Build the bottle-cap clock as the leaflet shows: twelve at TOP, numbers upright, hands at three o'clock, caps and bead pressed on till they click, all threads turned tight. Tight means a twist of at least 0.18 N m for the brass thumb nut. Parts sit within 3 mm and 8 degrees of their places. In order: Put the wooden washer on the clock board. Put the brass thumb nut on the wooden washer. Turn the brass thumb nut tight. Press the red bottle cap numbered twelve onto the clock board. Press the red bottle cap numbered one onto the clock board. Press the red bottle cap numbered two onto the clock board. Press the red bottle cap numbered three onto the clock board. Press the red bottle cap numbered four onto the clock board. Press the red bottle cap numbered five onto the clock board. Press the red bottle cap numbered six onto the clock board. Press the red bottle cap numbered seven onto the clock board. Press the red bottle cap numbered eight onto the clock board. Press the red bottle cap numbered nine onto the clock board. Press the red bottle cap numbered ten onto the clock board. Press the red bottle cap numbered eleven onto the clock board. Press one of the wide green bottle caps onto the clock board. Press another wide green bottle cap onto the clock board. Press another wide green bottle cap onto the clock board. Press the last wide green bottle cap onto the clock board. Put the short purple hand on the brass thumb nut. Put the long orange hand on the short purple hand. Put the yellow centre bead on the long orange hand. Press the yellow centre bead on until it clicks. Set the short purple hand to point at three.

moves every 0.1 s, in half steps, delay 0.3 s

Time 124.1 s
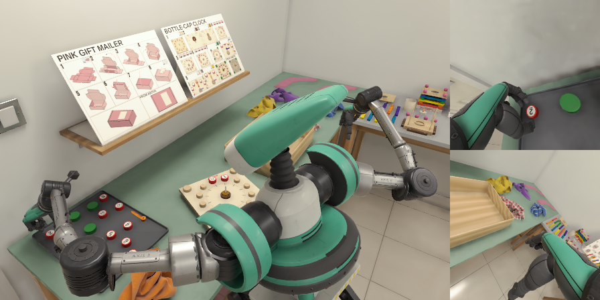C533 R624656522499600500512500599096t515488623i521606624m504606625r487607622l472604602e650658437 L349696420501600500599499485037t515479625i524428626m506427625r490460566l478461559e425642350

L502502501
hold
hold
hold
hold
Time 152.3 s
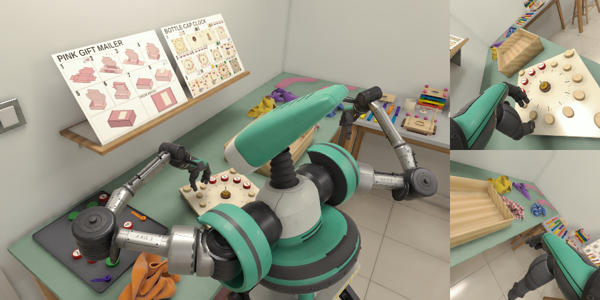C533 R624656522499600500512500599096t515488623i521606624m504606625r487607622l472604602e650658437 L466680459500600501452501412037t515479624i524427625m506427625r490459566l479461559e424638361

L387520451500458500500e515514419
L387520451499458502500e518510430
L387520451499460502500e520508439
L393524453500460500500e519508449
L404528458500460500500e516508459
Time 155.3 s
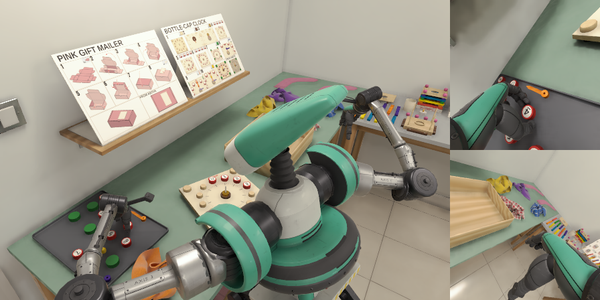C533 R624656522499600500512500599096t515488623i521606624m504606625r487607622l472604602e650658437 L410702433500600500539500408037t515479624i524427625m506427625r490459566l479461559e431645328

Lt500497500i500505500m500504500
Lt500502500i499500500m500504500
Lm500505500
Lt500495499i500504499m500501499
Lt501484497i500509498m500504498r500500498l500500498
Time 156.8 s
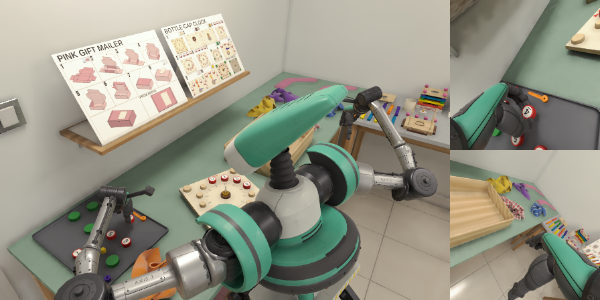C533 R624656522499600500512500599096t515488623i521606624m504606625r487607622l472604602e650658437 L413693434500600500530500405023t515473624i524435626m506436625r490459560l479460554e431644328

L608480535500542500500t504477492l500499499
L610484536499542498500t504476492i497515495m499509496r500499499
L610484536499544498500
L608482535500544500500
L607482535500544500500e488486578
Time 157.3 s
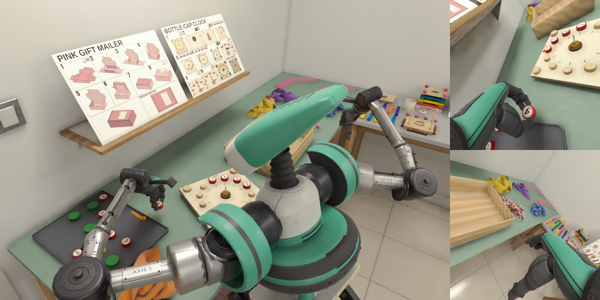C533 R624656522499600500512500599096t515488623i521606624m504606625r487607622l472604602e650658437 L439684443499600500491500400023t515473624i525435625m507436624r490458556l478459551e428641337

L608482535501542498500e493484583
L608484535501542498500e499486591
L608486535501544498500e505492599
L608486537501544498500e512494603
L608488537501542498500e520494604
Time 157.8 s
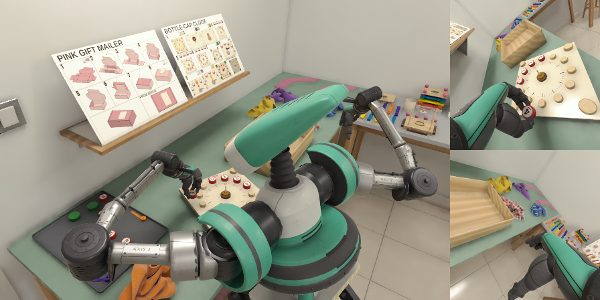C533 R624656522499600500512500599096t515488623i521606624m504606625r487607622l472604602e650658437 L469680453499600499452499412022t515473624i524435625m506436624r490457556l478458551e424638357

L608488535500542500500e529496604
L607498535502542501500e539502605
L605510534502542499500e548510601
L591528530501544498500e549522589
L570544524501544498500t503476492m500508497
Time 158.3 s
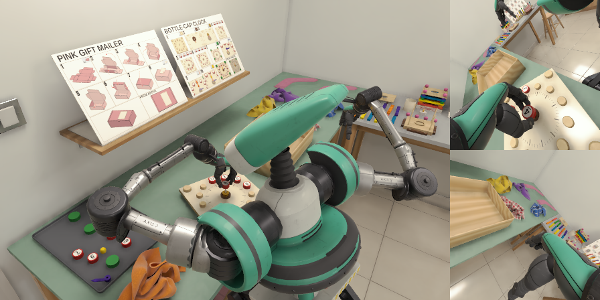C533 R624656522499600500512500599096t515488623i521606624m504606625r487607622l472604602e650658437 L501676465499600499419499441022t515473624i524435625m506436624r490457556l478458551e431636391

L544550515502540499500
L523544509502534499500
L508532502501526498500
L502518501501518498500
L500510500502510501500
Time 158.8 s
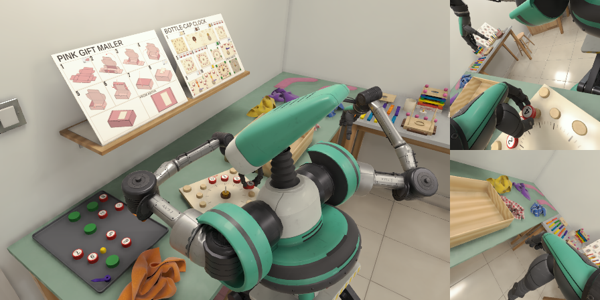C533 R624656522499600500512500599096t515488623i521606624m504606625r487607622l472604602e650658437 L520684471500600499404499474022t515473624i524435625m506436624r490457556l478458551e441642407

hold
L498502499
hold
hold
hold
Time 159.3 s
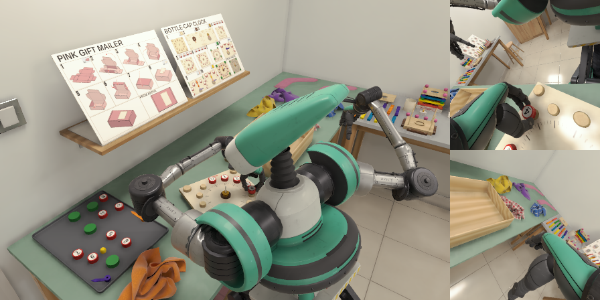C533 R624656522499600500512500599096t515488623i521606624m504606625r487607622l472604602e650658437 L521690472500600500401500489022t515473624i524435625m506436624r490457556l478458551e444647410

L500502500
L501506498498500499500
L501510498
L501512498
L500512500
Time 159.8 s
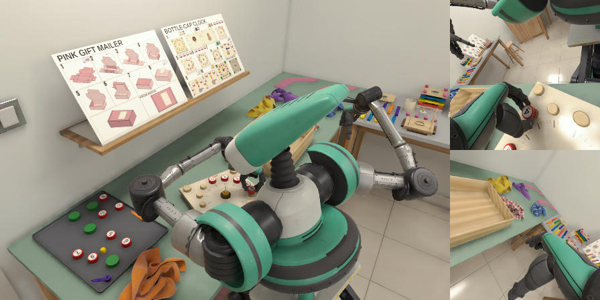C533 R624656522499600500512500599096t515488623i521606624m504606625r487607622l472604602e650658437 L521690472500600500401500488022t515473624i524435625m506436624r490457556l478458551e444647410

L500510500
L500510500e498498499
L500510500i498516495m500507498
L500510500
L500510500
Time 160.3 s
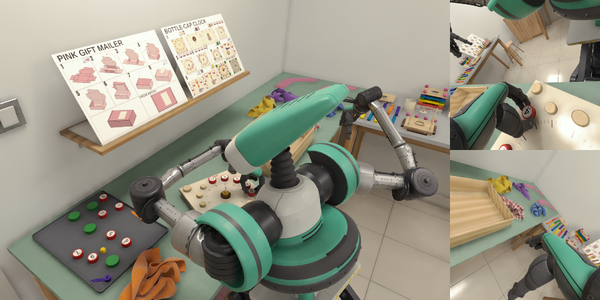C533 R624656522499600500512500599096t515488623i521606624m504606625r487607622l472604602e650658437 L521693472500600499401500488022t515473624i524435625m506436624r490457556l478458551e444649410

L501514498
L501518498
L500520500
L498522499
L499500502500500500500t503476492i497513496m500509496
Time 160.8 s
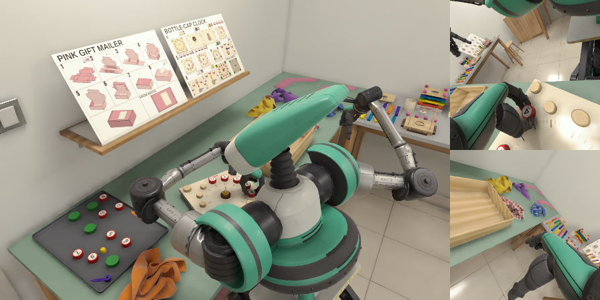C533 R624656522499600500512500599096t515488623i521606624m504606625r487607622l472604602e650658437 L521695472500600500401500488022t515473624i525435625m506437624r490457556l478458551e444649410

L500500500
L500502500
hold
hold
hold
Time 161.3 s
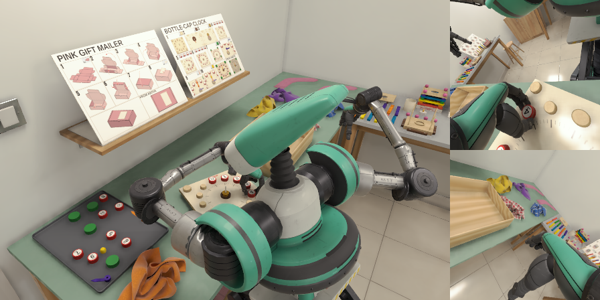C533 R624656522499600500512500599096t515488623i521606624m504606625r487607622l472604602e650658437 L521695472501600500401501488022t515473624i524435625m506437624r490457556l478458551e443649410

Lt502478493i498512496m500507497
L499500498499502502500t501490498i499506499m500503499
L501492498t500501500i500499500m500499500
L500478500499498502500
L496458499500490500500t500501500i500499500m500499500
L489440495500480500500t500502500i500498500m500499500
L470432487500468500500t500505500i500494500m500494500r500501502l500501502e469454462
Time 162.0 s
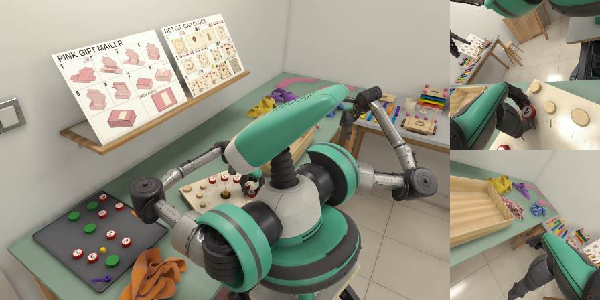C533 R624656522499600500512500599096t515488623i521606624m504606625r487607622l472604602e650658437 L521694472500600499401500489025t515475624i524433626m506435625r490457556l478458551e444648410

L446432478500460500500m500493500r500501504l501502503
L416450466500456500500m501494501r500503505l501502505
L396472458500454500500r500501506l500501503
L386492455500454500500e451488382
L384506456498454501500r500499503l500500502
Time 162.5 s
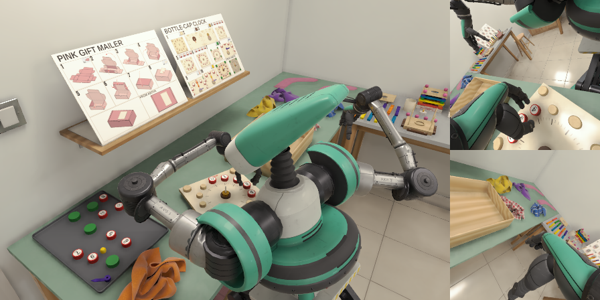C533 R624656522499600500512500599096t515488623i521606624m504606625r487607622l472604602e650658437 L515679469500600500406500467034t514479624i524428626m506430624r490458558l478459553e437640402

L382512456498456501500r500500502
L382514454498456499500r500500502
L382516454500454500500l500500502
L384516456499454502500e504504391
L384516456499456502500
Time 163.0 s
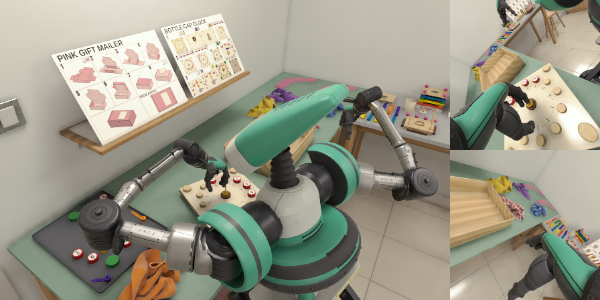C533 R624656522499600500512500599096t515488623i521606624m504606625r487607622l472604602e650658437 L484677457500600500428500431037t515480624i524427626m507428625r490459565l478461557e425638371

L384514456499456502500l501500501
L382516456498454499500
L381516458498454499500
L381516458499456502500
L384516456499456502500
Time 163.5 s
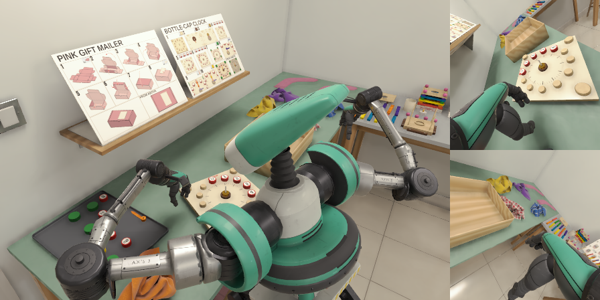C533 R624656522499600500512500599096t515488623i521606624m504606625r487607622l472604602e650658437 L453682444500600500463500407037t515480624i524427626m507428625r490459566l478461559e426641342

L382514456499454502500
L384518456499454502500
L395522461499454502500
L410526466500456500500
L432528474500458500500
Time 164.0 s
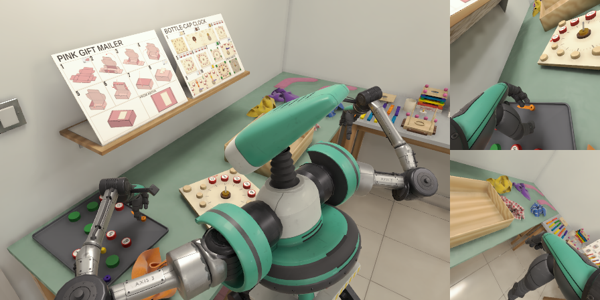C533 R624656522499600500512500599096t515488623i521606624m504606625r487607622l472604602e650658437 L421686431500600500505500400037t515480624i524427626m507428625r490459566l479461560e433643326

L453528482499460502500
L475522493499468502500
L492516498499478502500
L500510500499488502500
L502506501500494500500
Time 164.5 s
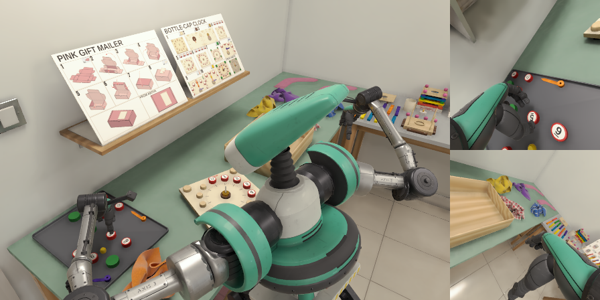C533 R624656522499600500512500599096t515488623i521606624m504606625r487607622l472604602e650658437 L399693422500600500544500410037t515480624i524427626m507428625r490459566l479461560e435644321

hold
hold
L500500500
hold
hold
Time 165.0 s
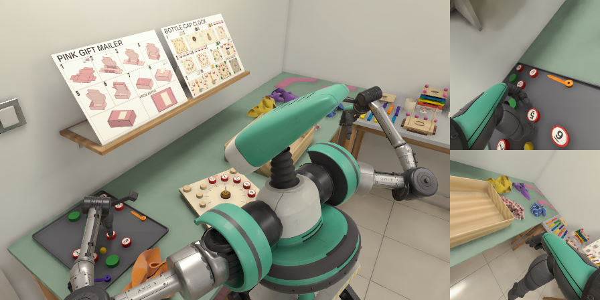C533 R624656522499600500512500599096t515488623i521606624m504606625r487607622l472604602e650658437 L398696422500600500554500416037t515480624i524427626m507428625r490459566l479461560e435645321

L501508496500498500500
L502518494
L502524494
L501522498
L500518500
L500510500
L500504500
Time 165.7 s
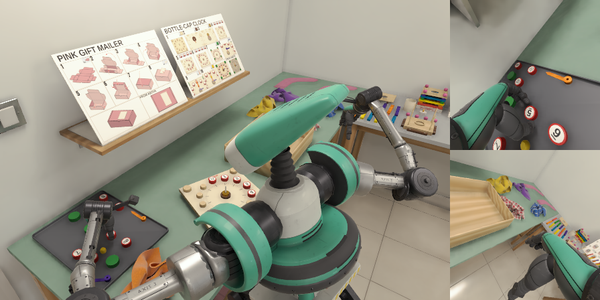C533 R624656522499600500512500599096t515488623i521606624m504606625r487607622l472604602e650658437 L398700421500600500554500416037t515480624i524427626m507428625r490459566l479461560e435645321

hold
hold
Lt500498501i500504500m500503500
Lt500496501i500506500m500505500
Lt500495500i500506500m500505500
Lt500494500i500506500m500505500
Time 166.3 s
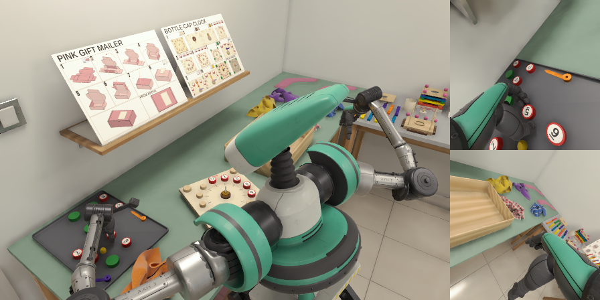C533 R624656522499600500512500599096t515488623i521606624m504606625r487607622l472604602e650658437 L398702421500600500554500416037t515480624i524427626m507428625r490459566l479461560e435646321

Lt500494500i500506500m500505500
Lt501500500i499501500m500506500
Lt501494499i499504499m500502499
Lt502483495i498509497m499505497r500500498l500500498
Lt502477494i499511497m499507497r500500497
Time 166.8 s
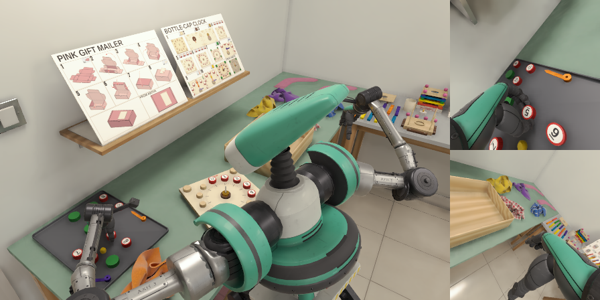C533 R624656522499600500512500599096t515488623i521606624m504606625r487607622l472604602e650658437 L398702421500600500554500416025t514475625i525435626m507435626r490459566l479461560e435646321

Lt502479494m500508497l501500497
L500498500i498511497r500500497
L500490500t502480494i498512496m500509496r500500497l501500498
L502476501l500500498
L512462503500510500500r500500497l500500498
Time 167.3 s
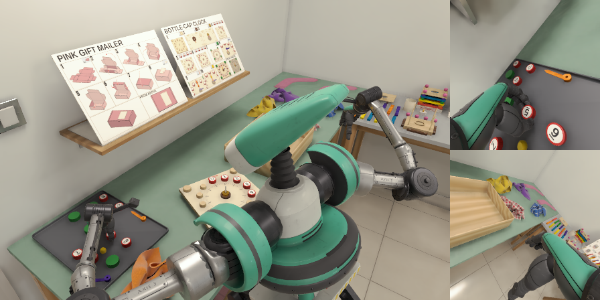C533 R624656522499600500512500599096t515488623i521606624m504606625r487607622l472604602e650658437 L398702421500600500554500416023t514473624i525435626m506436625r490460563l479461557e435646321

L527452508500524500500
L554452515500538500500t503479494r500500497l500499498
L579458523500550500500t504477493l500499498
L598466528500554500500t504475492i497513496m499511496r499499498l500499498
L610476531501556498500t504473491i497514496e487490517
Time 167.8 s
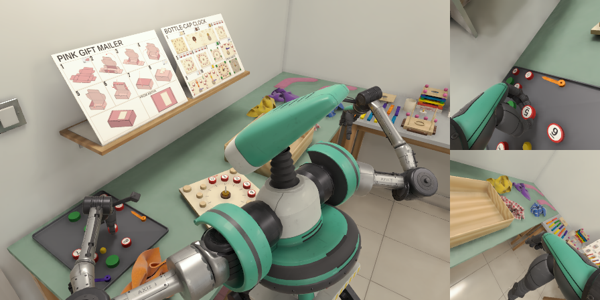C533 R624656522499600500512500599096t515488623i521606624m504606625r487607622l472604602e650658437 L404692423500600500540500408022t514473624i525436626m506436625r491460559l479460554e436644320

L615482533501556498500l500499499
L615482535500554500500i497515495r500499499
L617484534499554498500
L617484534499556498500
L617486534501556498500i498515495r500498499
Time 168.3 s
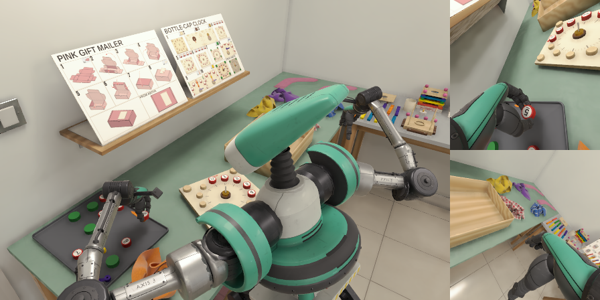C533 R624656522499600500512500599096t515488623i521606624m504606625r487607622l472604602e650658437 L430686431499600500495500400022t514473624i524435626m506436625r490459557l478459552e433643324

L615486533501554498500e475488574
L615484533501554498500
L615484533500554500500
L615486533500556500500
L613486534501556498500e496492615
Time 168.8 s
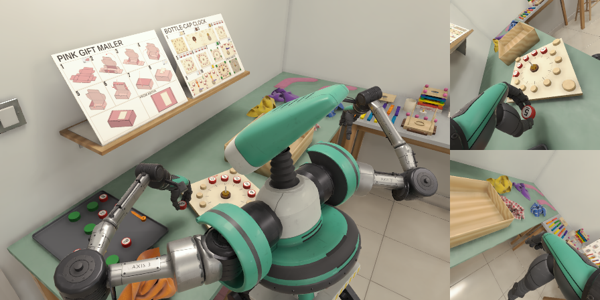C533 R624656522499600500512500599096t515488623i521606624m504606625r487607622l472604602e650658437 L464681442500600500443500418022t514473624i524435626m506436625r490457556l478458551e426641345

L613486534501554498500e507490621
L613490532501554498500e519494624
L610504531501554498500e531502623
L601522531501554498500
L584536526501554498500
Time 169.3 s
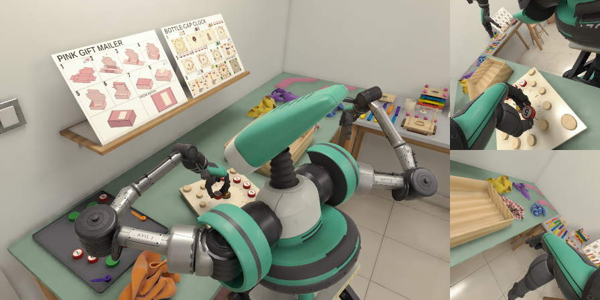C533 R624656522499600500512500599096t515488623i521606624m504606625r487607622l472604602e650658437 L495678452500600499410499457022t514473624i524435626m506436625r490457556l478458551e426639377

L567540519502552499500
L546536513502546499500
L529528508502540501500e532518547
L515520504500528500500e521508529
L506512502501516498500
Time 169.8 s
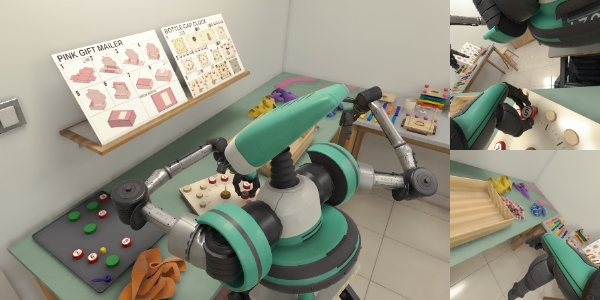C533 R624656522499600500512500599096t515488623i521606624m504606625r487607622l472604602e650658437 L515686458500600500400500501022t514473624i524435626m506436625r490457556l478458551e436644400

L500506500501508498500
L498502499
hold
hold
L501502498501498502500
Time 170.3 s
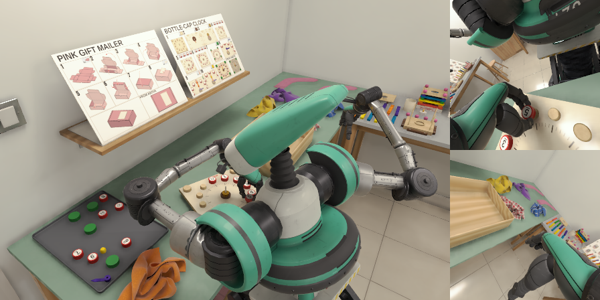C533 R624656522499600500512500599096t515488623i521606624m504606625r487607622l472604602e650658437 L518690459501600500402501520022t514473624i524435626m506436625r490457556l478458551e441647407

L501506496501494502500
L500510494500492500500
L499510496500492500500
L501510498
L500510500
L500512500
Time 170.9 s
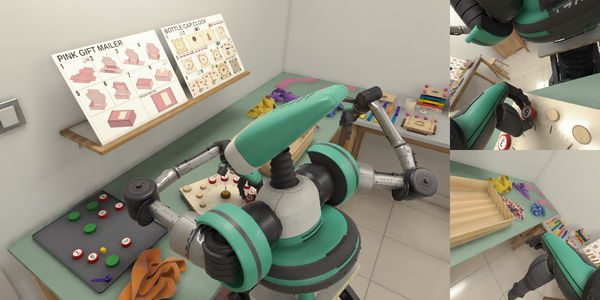C533 R624656522499600500512500599096t515488623i521606624m504606625r487607622l472604602e650658437 L518691459500600500401500516022t514473624i524435626m506436625r490457556l478458551e440647406

L500512500
L500512500
L500510500
L498512499
L498516499
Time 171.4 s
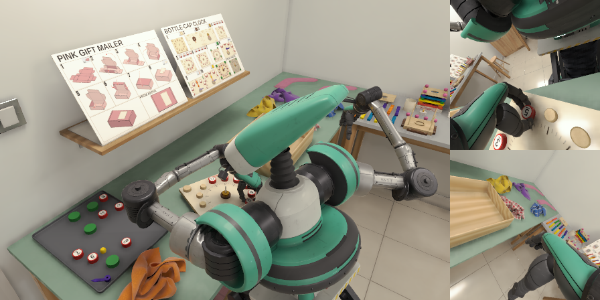C533 R624656522499600500512500599096t515488623i521606624m504606625r487607622l472604602e650658437 L518694459499600500401499514022t514473624i524435626m506436625r490457556l478458551e440649405

L498520499
L498522499
L499500502500500500500
L498500499
hold
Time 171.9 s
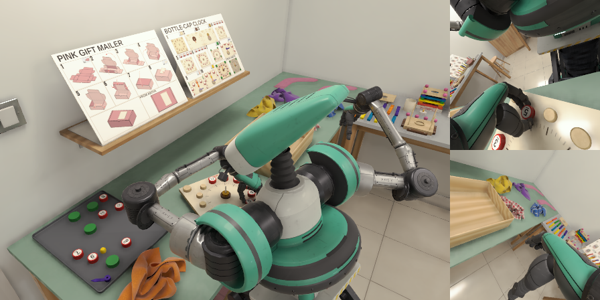C533 R624656522499600500512500599096t515488623i521606624m504606625r487607622l472604602e650658437 L518695459500600501401500514022t514473624i524436626m506436625r490457556l478458551e440650405

hold
hold
hold
L500500500
hold
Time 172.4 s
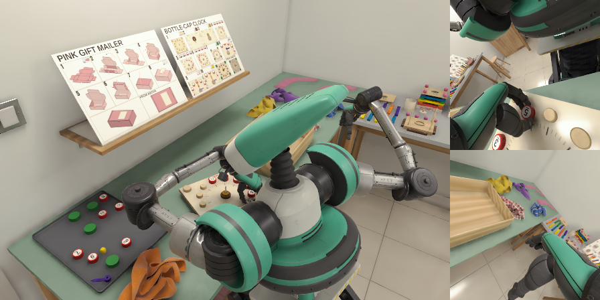C533 R624656522499600500512500599096t515488623i521606624m504606625r487607622l472604602e650658437 L518695459500600500401500514022t514473624i524436626m506436625r490457556l478458551e440650405

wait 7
Lt502485496i499508498m500507498
L498500499498500501500t500499500i500501500m500501500
L498492499t500501500i500499500m500499500
L496480499t500501500i500499500m500499500
L489462495500490500500t500502499i500498499m500499499
L476450489500478500500i499498499m500499499
L451452476500464500500t501506500i499493500m500494500r500501502l500501502
L425460464500454500500t501504500r500502506l500501503e445472403
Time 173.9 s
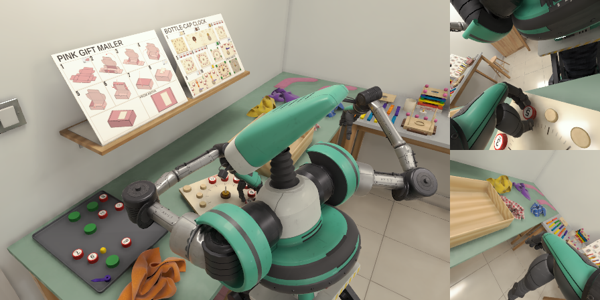C533 R624656522499600500512500599096t515488623i521606624m504606625r487607622l472604602e650658437 L518692458499600499401500513026t513475625i525433626m506433626r490457556l478458551e440649405

L403472454500450500500i500497500r500501504l501503504e444478376
L390484448500448500500t501500500r500503504l501501505e453488358
L384490446500448500500m501499500r500502504e468496349
L382492447498448499500l500500503e486500352
L380494447498450499500r500500502e502500355
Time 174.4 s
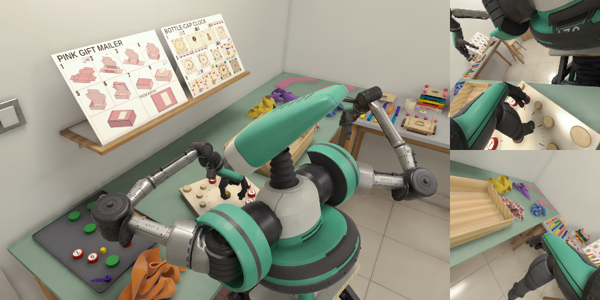C533 R624656522499600500512500599096t515488623i521606624m504606625r487607622l472604602e650658437 L499682450499600500403500475037t514480624i524427625m506428626r490458560l479461555e428643385

L380494447499450502500r500500502l500500502e517500361
L382494447499450502500e528500373
L380494447499448502500r500499501
L380496447498448499500
L379494449498450499500
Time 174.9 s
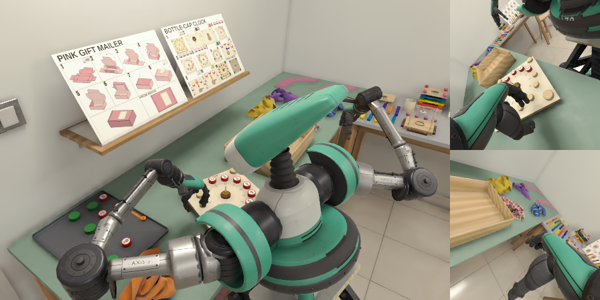C533 R624656522499600500512500599096t515488623i521606624m504606625r487607622l472604602e650658437 L467680434499600500426500433037t515479624i524427625m507427626r490461565l479461559e425643345

L379498449499450502500
L379502449499448502500
L380514447499448502500
L382524447500450500500
L382530447500450500500
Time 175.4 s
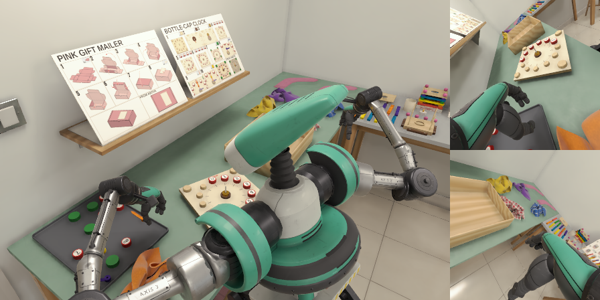C533 R624656522499600500512500599096t515488623i521606624m504606625r487607622l472604602e650658437 L435679419500600500465500406037t515479624i524427625m507427626r490460566l479461560e437643319

L385534450498448501500
L396536456498448501500
L413538463499448502500e510504488
L435536471499450502500e510506488
L456532481499454502500e506504493
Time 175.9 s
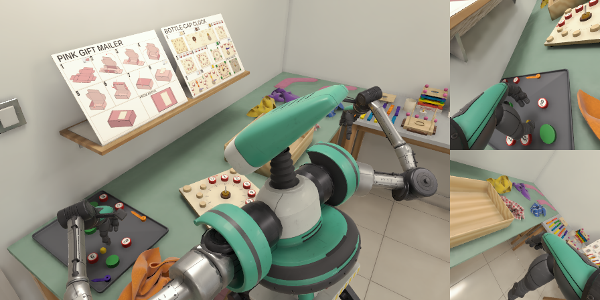C533 R624656522499600500512500599096t515488623i521606624m504606625r487607622l472604602e650658437 L404686404500600500512500401037t515479624i524427625m507427626r490460566l479461560e445643309

L477524491499466502500
L492518498499476502500
L499512502500486500500
L501506502500492500500
hold
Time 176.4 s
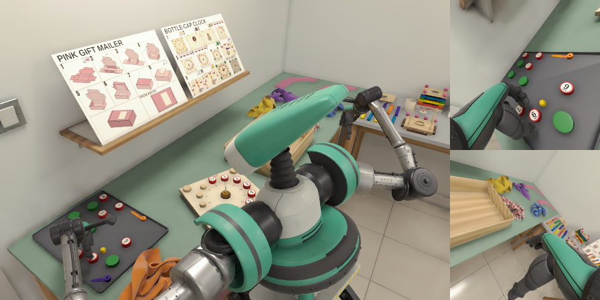C533 R624656522499600500512500599096t515488623i521606624m504606625r487607622l472604602e650658437 L391694398500600500550500413037t515479624i524427625m507427626r490460566l479461560e447643307

L500500500
hold
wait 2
L502512499
L503524497501500498500
L501528496
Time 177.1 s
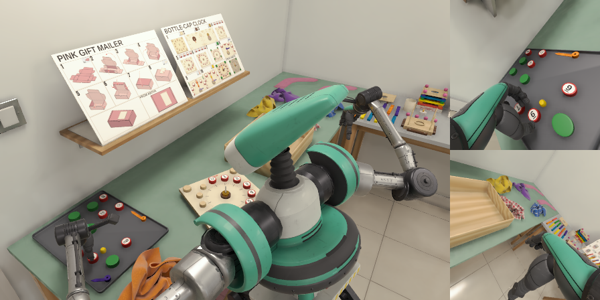C533 R624656522499600500512500599096t515488623i521606624m504606625r487607622l472604602e650658437 L391695398499600500554500416037t515479624i524427625m507427626r490460566l479461560e447643307

L501524498
L501516498
L500510500
hold
L500502500
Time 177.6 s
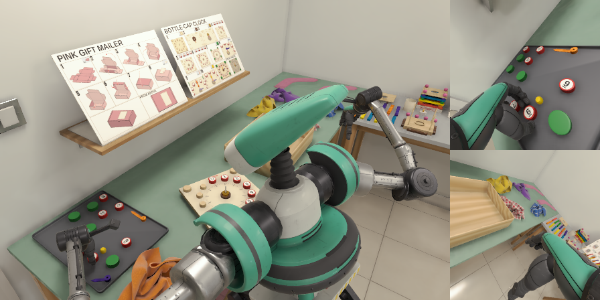C533 R624656522499600500512500599096t515488623i521606624m504606625r487607622l472604602e650658437 L392701398500600500554500416037t515479624i524427625m507427626r490460566l479461560e447643307

hold
hold
Lt500496500i500505500m500506500
hold
Lt500496500i500505500m500506500
Lt500496500i500505500m500506500
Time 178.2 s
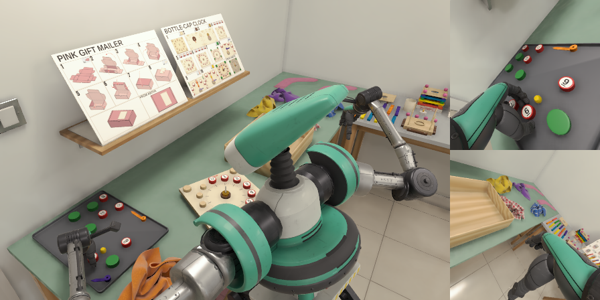C533 R624656522499600500512500599096t515488623i521606624m504606625r487607622l472604602e650658437 L391702398500600500554500416037t515479624i524428625m507427626r490460566l479461560e447643307

Li500505500m500506500
Lt500501500i500501500m500501499
Lt501490498i499504499m499504498r500500499l500500499
Lt502480494i498508497m499508496r500500497l500500497
Lt503473491i498512496m499511495l501500497
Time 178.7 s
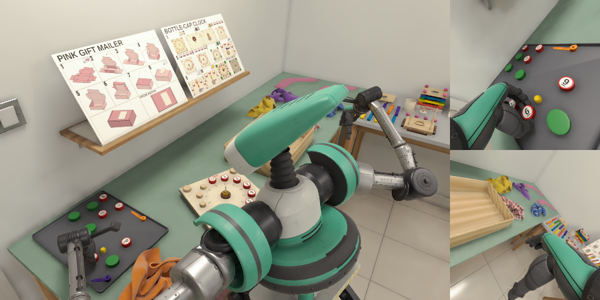C533 R624656522499600500512500599096t515488623i521606624m504606625r487607622l472604602e650658437 L391702398500600500554500416026t515476625i524435626m507436626r490460566l479461560e447643307

Lt502476492r500500497
L500494500t502476493i498514496m500512496r500500497l501499498
L500484500l500500498
L503468505r500500497l500500498
L504454514500502500500t502476492l500500498
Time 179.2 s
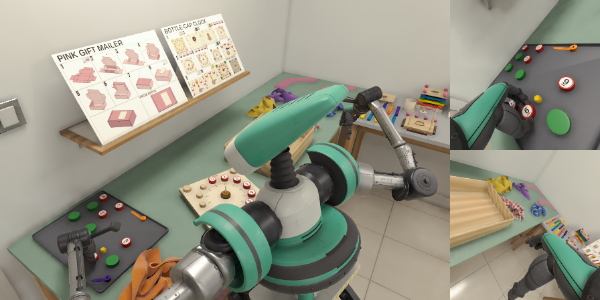C533 R624656522499600500512500599096t515488623i521606624m504606625r487607622l472604602e650658437 L391702398500600500554500416022t515473624i524434625m506437625r490460562l479461557e447643307

L508448536r500499497l500499498
L517450565500504500500
L524460590l500499498
L532472607500504500500r499499498
L540482613499504502500
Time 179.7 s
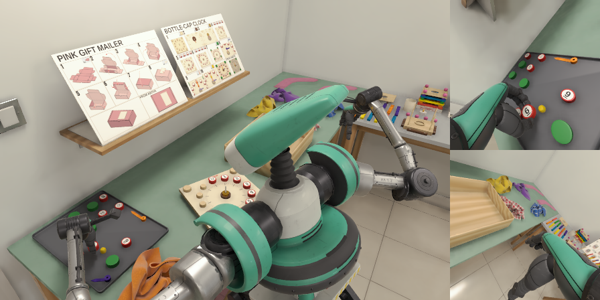C533 R624656522499600500512500599096t515488623i521606624m504606625r487607622l472604602e650658437 L393692403500600500554500416022t515473624i524434625m506437625r491459558l479460553e445643308

L549486614499504502500
L558488608e456498587
L571490601500502500500r500498500l500499499
L583488588500504500500
L597488574500504500500
